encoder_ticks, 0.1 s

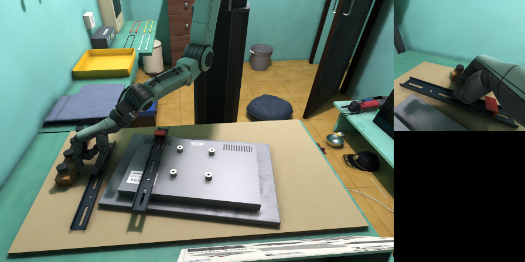R joints 21 13 82 -30 -45 76, 689 -284 43, 55 -3 -83, 23 -96 19, 4, tips 20 40 148, 21 72 150, 8 52 90, -13 49 80. Torso joints 684. Base. Camera 1128 142 595, -76 -16 -62, -20 98 -1
2283,2190,2985,1705,1534,2908,4,20,40,148,21,72,150,8,52,90,-13,49,80,684,0,0,2048

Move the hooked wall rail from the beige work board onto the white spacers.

2283,2186,3009,1722,1513,2893,11,19,34,148,20,78,150,8,52,89,-13,49,80,684,0,0,2048
